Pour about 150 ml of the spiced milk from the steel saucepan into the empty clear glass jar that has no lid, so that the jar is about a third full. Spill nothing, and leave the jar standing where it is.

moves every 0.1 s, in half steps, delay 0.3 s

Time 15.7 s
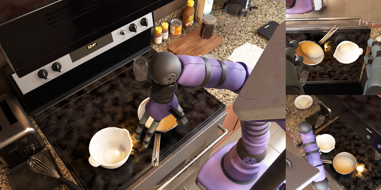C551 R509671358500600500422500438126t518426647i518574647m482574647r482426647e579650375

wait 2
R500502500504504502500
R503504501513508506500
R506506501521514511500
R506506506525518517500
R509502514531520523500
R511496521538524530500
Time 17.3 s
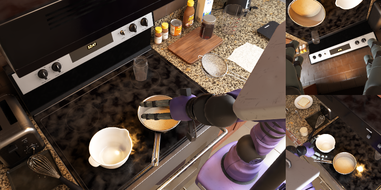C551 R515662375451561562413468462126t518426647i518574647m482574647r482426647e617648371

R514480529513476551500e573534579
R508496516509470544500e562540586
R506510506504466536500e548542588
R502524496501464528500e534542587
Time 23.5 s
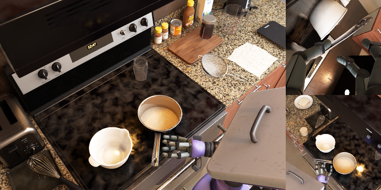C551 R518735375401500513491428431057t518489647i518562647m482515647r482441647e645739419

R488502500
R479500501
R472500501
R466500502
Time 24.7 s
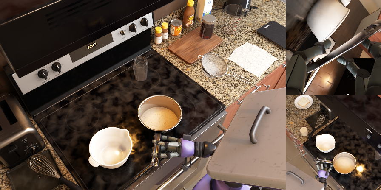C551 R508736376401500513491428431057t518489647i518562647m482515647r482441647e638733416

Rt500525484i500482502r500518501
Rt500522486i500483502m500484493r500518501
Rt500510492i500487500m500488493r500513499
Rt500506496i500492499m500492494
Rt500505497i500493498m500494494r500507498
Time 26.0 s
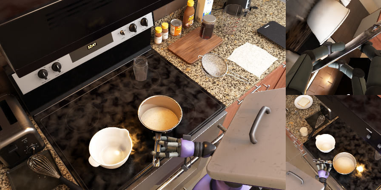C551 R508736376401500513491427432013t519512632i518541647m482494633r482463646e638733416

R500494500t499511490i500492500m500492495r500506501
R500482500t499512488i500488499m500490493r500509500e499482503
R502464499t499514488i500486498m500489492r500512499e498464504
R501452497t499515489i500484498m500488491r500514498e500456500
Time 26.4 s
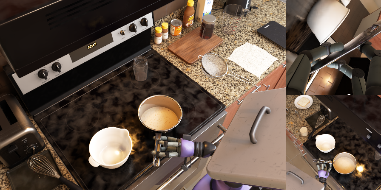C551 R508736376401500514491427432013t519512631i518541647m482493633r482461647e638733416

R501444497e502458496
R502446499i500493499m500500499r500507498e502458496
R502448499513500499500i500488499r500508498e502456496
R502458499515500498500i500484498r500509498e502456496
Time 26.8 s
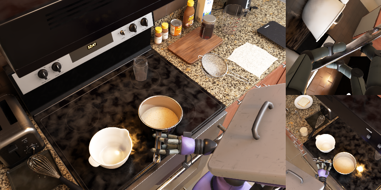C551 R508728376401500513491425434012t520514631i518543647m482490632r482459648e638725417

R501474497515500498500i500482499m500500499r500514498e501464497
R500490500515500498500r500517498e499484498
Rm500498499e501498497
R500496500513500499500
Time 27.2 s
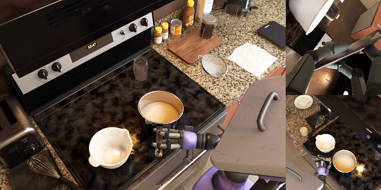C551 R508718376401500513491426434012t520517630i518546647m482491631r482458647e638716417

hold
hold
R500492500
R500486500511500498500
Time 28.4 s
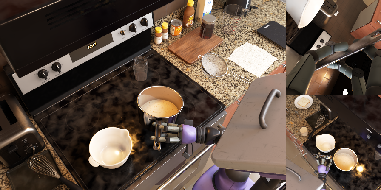C551 R506710381401500515491422438012t520518630i518546647m482492631r482459647e637716417

R465468560496504500500e480498510
R464468563497504502500m500498500r500509499e481494503
R465468560497504502500m500496500r500513499e480490498
R465468560494506502500m500495500r500517498e477490498
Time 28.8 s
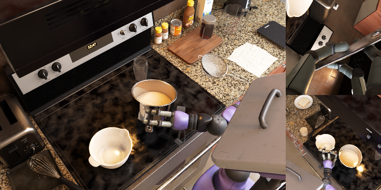C551 R498703395402500518491414449012t520518630i518546647m482492631r482459647e634715419

R466466559494506502500m500494499e476490496
R465468557494504502500m500494498e475488494
R467468556497504502500m500494495e473488495
R469470552497504502500e473490495
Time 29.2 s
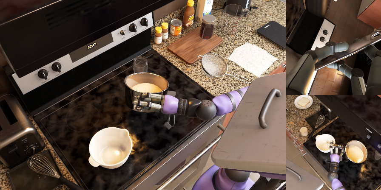C551 R490697407402500521492409459012t520518630i518546647m482491633r482458647e629714419

R473472548498504501500e476492496
R477476543498504501500e476492496
R479480534500502500500e479492497
R484482527500502500500
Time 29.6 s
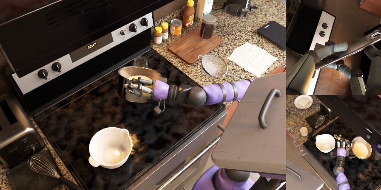C551 R483691420403499524493405469012t520517630i518545647m482491633r482458647e622712419

R489484524502502499500
R492486517503502498500
R493490511
R495492503506500498500
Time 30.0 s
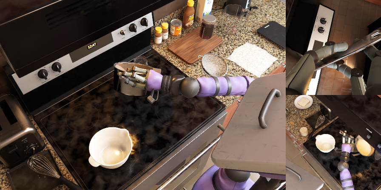C551 R478688428403499526494403475012t520517630i518545647m482491633r482458647e618711419

hold
R502496499506500498500
hold
R502496499506500498500
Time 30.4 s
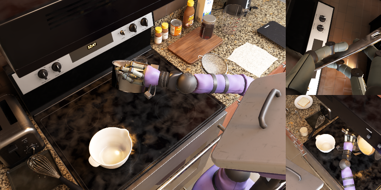C551 R477686431403500526494403477012t520517630i518545647m482491633r482458647e617711419

hold
hold
hold
hold
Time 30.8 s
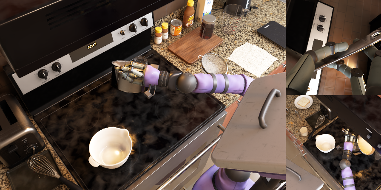C551 R477686431403500526494403478011t520518630i518545647m482491633r482458647e617711419

hold
hold
hold
R503496498505500497500
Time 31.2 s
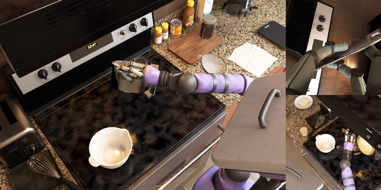C551 R477686431403500526494403478012t520517630i518545647m482491633r482458647e617711419

hold
R501496497
hold
hold
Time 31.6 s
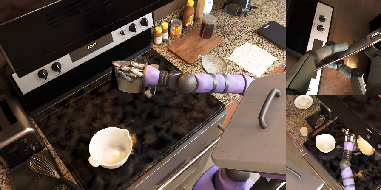C551 R477686431403500526494402479011t520517630i518545647m482491633r482458647e617711419

hold
hold
hold
hold
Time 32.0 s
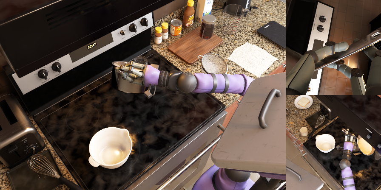C551 R477686431403500526494402479011t520518630i518545647m482491633r482458647e617711419

hold
hold
hold
hold
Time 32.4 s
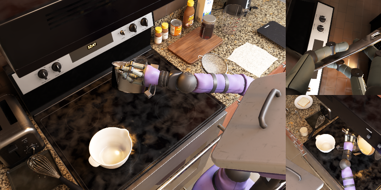C551 R477686431403500526494402479011t520518630i518545647m482491633r482458647e617711419

hold
hold
hold
hold
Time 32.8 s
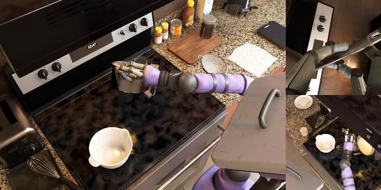C551 R477686431403500526494402479011t520517630i518545647m482491633r482458647e617711419

hold
hold
hold
hold
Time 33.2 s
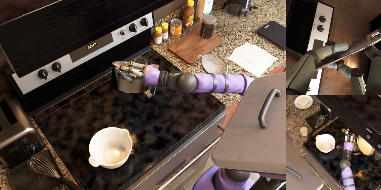C551 R477686431403500526494402479011t520518630i518545647m482491633r482458647e617711419

hold
hold
hold
hold
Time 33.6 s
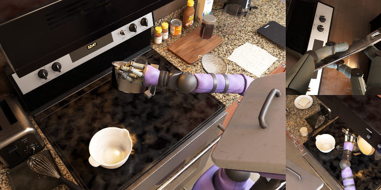C551 R477686431403500526494402479011t520518630i518545647m482491633r482458647e617711419

hold
hold
hold
hold
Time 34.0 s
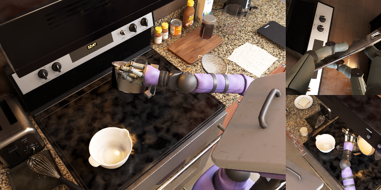C551 R477686431403500526494402479011t520517630i518545647m482491633r482458647e617711419

hold
hold
hold
hold
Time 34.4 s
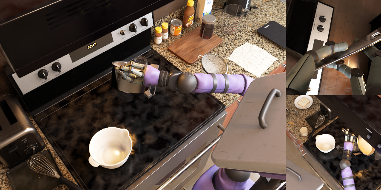C551 R477686431403500526494402479011t520517630i518545647m482491633r482458647e617711419

hold
hold
hold
hold
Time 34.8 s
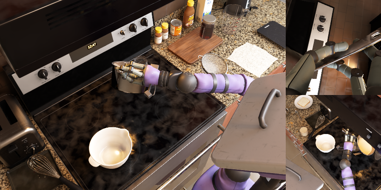C551 R477686431403500526494402479011t520518630i518545647m482491633r482458647e617711419

hold
hold
R502494503
R503490508504502500500
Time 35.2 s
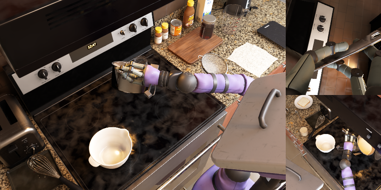C551 R477686431403500526494402479011t520518630i518545647m482491633r482458647e617711419

R503486517502502499500
R506482525501500497500e494512520
R507478538499502498500e491516527
R506474543497502499500e488516526
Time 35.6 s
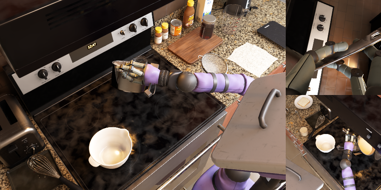C551 R477685432404500527494402481011t520517630i518545647m482491633r482458647e616711420

R507472545496502500500e485516526
R508472547493502500500m500499498r500510499e485516526
R508472542493502500500m500499496r500514498e483514522
R508472535494502502500r500517498e484514520
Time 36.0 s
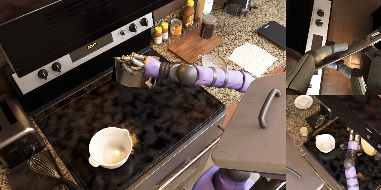C551 R478681441404502528495401488011t520517630i518545647m482491633r482458647e614714426

R509474530492502503500m500498495
R508478524492500503500m500496495r500517498
R508480521492500503500m500493495r500517498
R508482521491500501500m500497501r500504500
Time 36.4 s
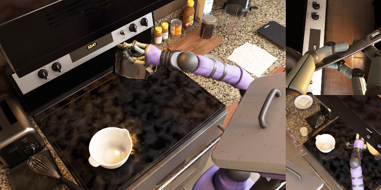C551 R480676451404503529497400498011t520518630i518545647m482493632r482460647e611717430

R507482519491500501500m500494501r500507499
R506486517494500502500m500492500r500510498
R506488513497500502500i500484499m500492499r500513498
R505490508498500501500i500486499m500492496r500517498
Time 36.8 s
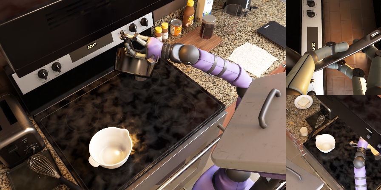C551 R481673456404503528499400508011t520518630i518545647m482492632r482460647e609719432

R503492505t497512488m500493493
R503492501502500499500
R502494499
R502494499
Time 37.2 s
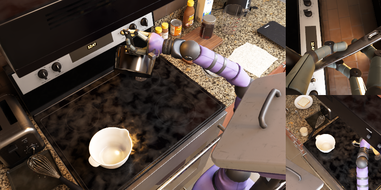C551 R482671459404503528501401514010t520516631i518543647m482490634r482458647e608720433

hold
hold
hold
hold
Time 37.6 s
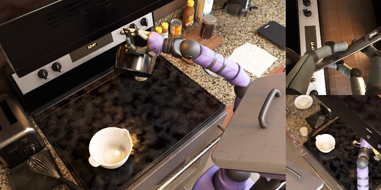C551 R482671460404503528501401514010t520517630i518543647m482491634r482459647e608720433

hold
R504494495
hold
hold
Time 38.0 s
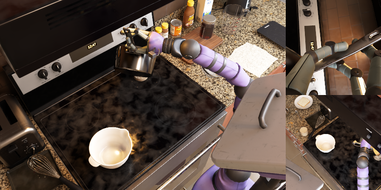C551 R482671459404503528501401514010t520518630i518543647m482491634r482460647e608720433

hold
hold
hold
hold
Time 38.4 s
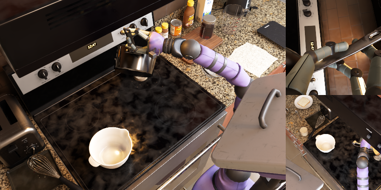C551 R482671459404503528501401514010t520517630i518543647m482491634r482460647e608720433

hold
hold
hold
hold
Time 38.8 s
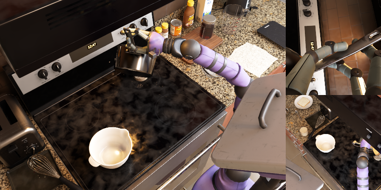C551 R482671459404503528501401514010t520517630i518543647m482491634r482460647e608720433

hold
hold
hold
R503494501502500499500
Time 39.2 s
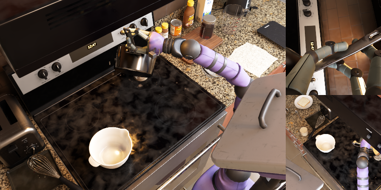C551 R482671459404503528501401514010t520517630i518544647m482491634r482460647e608720433

R504494502499500498500
R503494505499500498500
R502492503500500500500
R502492503500500500500
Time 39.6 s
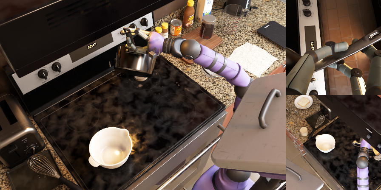C551 R482671460404503528502401515010t520518630i518544647m482491634r482460647e608720433

R504492502500500500500m500499497r500505499
R505494504500500500500i500485499m500499496r500509498
R505494504499500498500i500484499m500500496r500512498
R503492505499500498500m500498495r500515497
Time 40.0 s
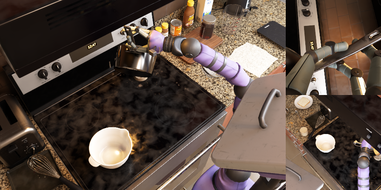C551 R483670461404503528502402518010t520517630i518543647m482491634r482460647e607720434

R504492502500500500500i500483498m500495494r500517497
R506494501500500500500m500492494r500516498
R505492497500500500500
R506492506497502499500
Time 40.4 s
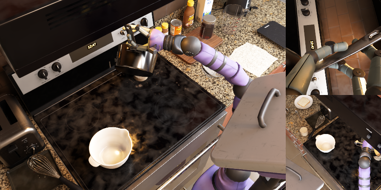C551 R483670463404503528503402520010t520517630i518543647m482494632r482463646e607720434

R505494511497502499500
R505494508497500499500
R506492506497500499500
R504492502
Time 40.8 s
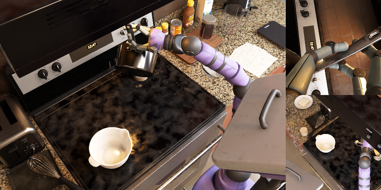C551 R483669463404503528504403523010t520518630i518544647m482494632r482464646e607720434

R499496498
R495500484505500497500
R492504472511500495500
R490510461520500494500m500495499r500500501e510496494
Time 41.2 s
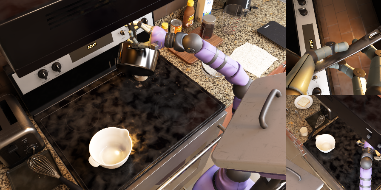C551 R484669465404503528504403525009t520518630i518543647m482494632r482464646e606721434

R492516458525500494500m500493498
R492518453525500491500m500492498r500501500
R489518453527500490500m500491496r500505498
R489520457528500492500t497512488m500490495r500506498
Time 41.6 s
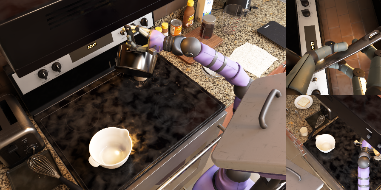C551 R482671459404503528502401516010t520517630i518543647m482493632r482462647e609719433

R491520459528500492500t497512487m500490493r500508498
R490524447530500491500
R487526438527500490500e510478468
R488520446521500492500e505484473
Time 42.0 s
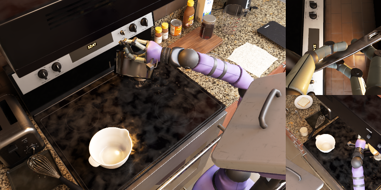C551 R479677449404502529497400497009t520516631i518542647m482490633r482459647e612716427

R493514467517500494500e503488482
R498506482e504494491
R501500494508500497500
hold
